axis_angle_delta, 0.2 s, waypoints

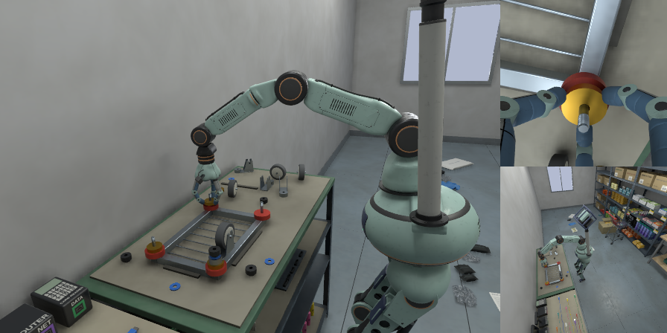R 629 110 66, -1 0 -100, 95 -33 -1, 40, tips 0 -28 146, 25 15 146, -23 14 145. Base. Camera 20 1095 607, 38 -86 -34, -92 -39 -4

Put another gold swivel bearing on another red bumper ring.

position: 0.0 0.0 -0.2; rotation: 0.19 -0.98 0.05 0.1; gripper: 2.5; thumb: 0.0 0.6 -0.2; index: -1.1 -0.5 -0.4; middle: 1.1 -0.4 -0.4
base: 0.0 0.0 0.0
